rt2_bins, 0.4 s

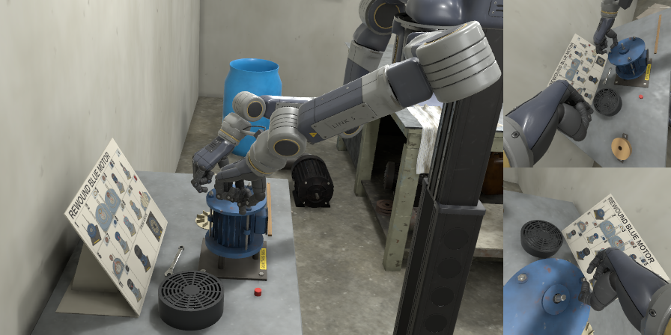R 493 -4 203, 0 0 -100, 83 56 0, 9, tips 17 30 107, 18 64 108, 6 43 74, -10 40 66, -22 39 59. L 409 294 324, 0 0 -100, -71 71 -1, 0, tips 21 -44 80, 17 -48 125, 6 -44 74, -10 -40 66, -22 -39 59. Base. Camera 406 1308 898, -1 -90 -43, -100 -2 5

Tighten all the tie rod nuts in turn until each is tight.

0 128 128 124 130 124 128 231 128 128 128 128 128 128 128 128 128 128 128 128 128 128 128 128 128 128 128 128 128 255 128 128 128 128 128 128 128 128 128 128 128 128 128 128 128 128 128 128
